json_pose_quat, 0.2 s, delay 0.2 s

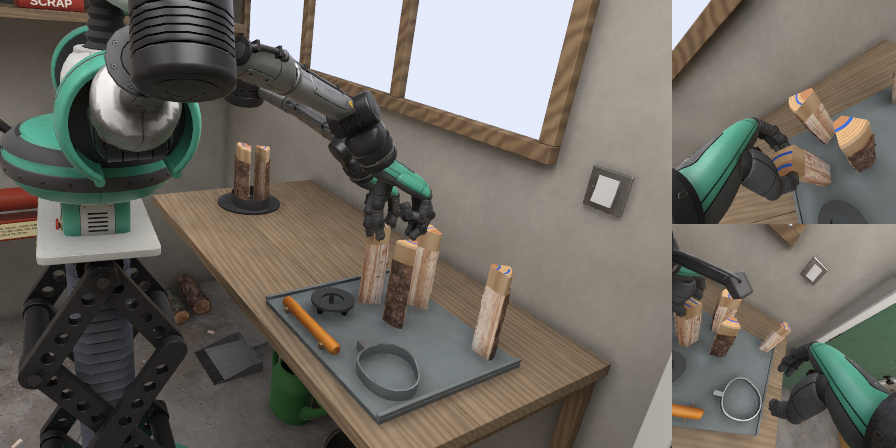R 415 -325 297, 1 -2 -100, 99 -11 1, 42, tips 15 18 125, 24 75 126, 7 75 125, -10 40 66, -21 39 60. L 530 -93 193, 0 0 -100, -96 -26 0, 34, tips 15 -20 124, 24 -69 125, 6 -71 125, -10 -40 61, -21 -40 55. Base. Camera -74 -1015 643, 44 81 -38, 89 -43 11
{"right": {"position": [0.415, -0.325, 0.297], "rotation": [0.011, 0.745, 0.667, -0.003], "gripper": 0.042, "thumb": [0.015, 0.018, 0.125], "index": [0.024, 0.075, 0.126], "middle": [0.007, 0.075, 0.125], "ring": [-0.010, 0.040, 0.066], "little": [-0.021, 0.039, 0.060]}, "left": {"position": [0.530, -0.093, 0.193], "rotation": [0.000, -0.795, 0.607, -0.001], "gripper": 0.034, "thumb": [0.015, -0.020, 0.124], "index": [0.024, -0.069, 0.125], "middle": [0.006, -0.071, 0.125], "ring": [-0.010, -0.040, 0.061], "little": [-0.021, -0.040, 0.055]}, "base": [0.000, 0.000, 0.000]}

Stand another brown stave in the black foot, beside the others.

{"right": {"ring": [-0.010, 0.040, 0.065], "little": [-0.021, 0.039, 0.059]}, "left": {"position": [0.531, -0.094, 0.197], "gripper": 0.020, "thumb": [0.016, -0.039, 0.120], "index": [0.023, -0.060, 0.123], "middle": [0.006, -0.060, 0.122], "ring": [-0.010, -0.041, 0.057], "little": [-0.021, -0.040, 0.052]}}
